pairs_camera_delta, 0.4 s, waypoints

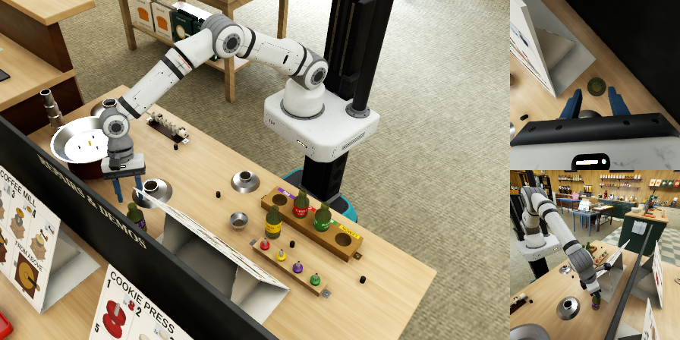R -358 75 1211, 5 89 46, -98 14 -16, 46. Camera 1086, 2 -70 -72

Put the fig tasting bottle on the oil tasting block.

position x=-2 y=+30 z=+27 rotation rx=+0.2 ry=+0.2 rz=-0.1 grip=+1
